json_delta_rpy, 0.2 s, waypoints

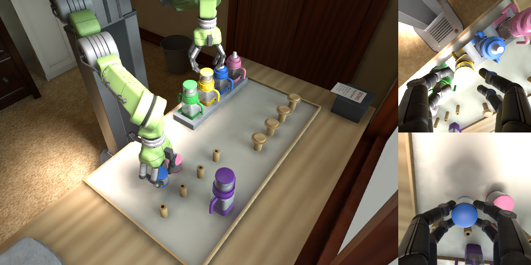R 486 -318 75, 0 0 -100, -19 98 0, 31, tips 19 -23 146, 18 24 146, -18 23 145, -18 -23 146. L 355 74 195, 0 0 -100, 63 77 0, 52, tips 19 34 146, 18 -34 146, -18 -34 146, -18 34 146. Base. Camera 883 -626 760, -43 54 -72, 78 62 0

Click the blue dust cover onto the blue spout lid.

{"right": {"position": {"x": 0.3, "y": 0.4, "z": 13.2}, "grip": 0.13, "thumb": {"thumb_x": -1.0, "thumb_y": 14.5, "thumb_z": -4.4}, "index": {"index_x": 0.0, "index_y": -21.3, "index_z": -7.2}, "middle": {"middle_x": 0.0, "middle_y": -18.4, "middle_z": -6.3}, "ring": {"ring_x": 0.0, "ring_y": 20.1, "ring_z": -7.3}}, "left": {"position": {"x": 0.4, "y": 0.3, "z": 13.5}, "thumb": {"thumb_x": 0.0, "thumb_y": 0.5, "thumb_z": 0.0}, "index": {"index_x": 0.0, "index_y": 0.1, "index_z": 0.1}, "middle": {"middle_x": 0.0, "middle_y": 0.2, "middle_z": 0.0}, "ring": {"ring_x": 0.0, "ring_y": 0.4, "ring_z": 0.1}}}
